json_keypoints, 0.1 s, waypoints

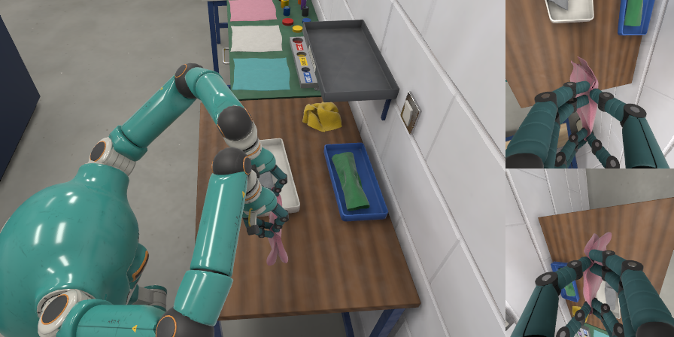R 516 -62 277, 36 2 -93, -93 5 -35, 0, tips 0 -7 144, 12 7 145, -12 7 146. L 524 41 279, 35 -6 -94, 93 -7 35, 0, tips 0 8 144, 12 -8 145, -12 -7 145. Base. Camera 449 -577 1045, 3 68 -74, 100 -6 -1
{"right": {"points": [473.6, -63.8, 389.0, 525.6, -62.5, 280.4, 506.9, -61.5, 273.4], "thumb": [0.0, -7.2, 144.3], "index": [11.5, 7.0, 145.5], "middle": [-11.5, 6.5, 145.8]}, "left": {"points": [481.9, 48.6, 390.9, 533.1, 40.5, 282.2, 514.5, 41.9, 275.1], "thumb": [0.0, 8.5, 143.6], "index": [11.5, -7.9, 144.9], "middle": [-11.5, -7.2, 144.9]}, "base": [0.0, 0.0, 0.000]}

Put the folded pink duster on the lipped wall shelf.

{"right": {"points": [443.9, -62.2, 419.0, 524.3, -56.9, 329.5, 508.3, -57.2, 317.5], "thumb": [0.0, -0.1, 141.0], "index": [11.5, 2.0, 143.2], "middle": [-11.5, -0.3, 142.9]}, "left": {"points": [444.3, 50.5, 420.8, 524.7, 45.9, 331.2, 508.7, 46.0, 319.2], "thumb": [0.0, 1.8, 140.5], "index": [11.5, -3.1, 143.0], "middle": [-11.5, -2.3, 142.9]}, "base": [0.3, 0.5, -0.001]}
